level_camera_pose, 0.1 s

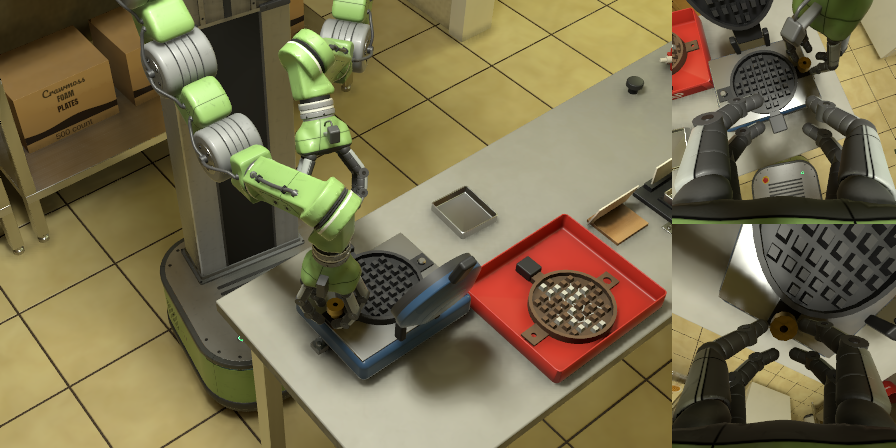R -7 1297 1004, 0 100 0, 95 0 -32, 32, tips 19 -25 146, 18 24 146, -18 14 143, -18 -14 143. L -1 1200 1164, 19 78 -60, -95 0 -31, 46, tips 18 31 147, 18 -31 147, -18 -31 147, -18 32 147. Base. Camera 1390, 0 73 68, 100 0 0
R498824501500600500595500468032t500500500i500500500m500500500r500500500 L500800541519578440405500469046t500500500i500500500m500500500r500500500 B500500500

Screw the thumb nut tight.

R501824501500600500598500521032i500501500m500510503r500491503 Lt500501500
